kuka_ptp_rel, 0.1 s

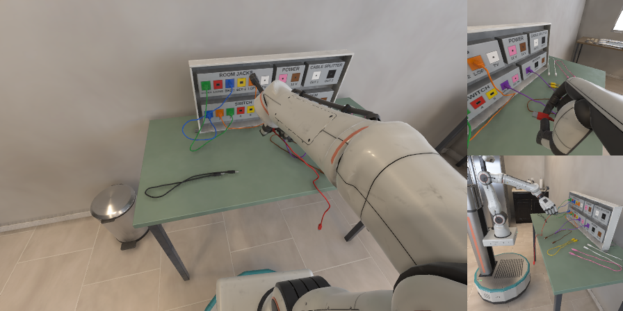R joints -2 -16 124 -51 47 92, 584 -47 145, 45 22 -86, 37 -93 -4, 0, tips 24 52 154, 26 81 157, 9 64 89, -15 61 80, -32 59 72. Torso joints 313. Base. Camera 22 148 583, 71 -7 -70, -10 -100 0

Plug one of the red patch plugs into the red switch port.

PTP_REL {A1 -3.87, A2 2.85, A3 -1.25, A4 -4.44, A5 4.43, A6 7.51}
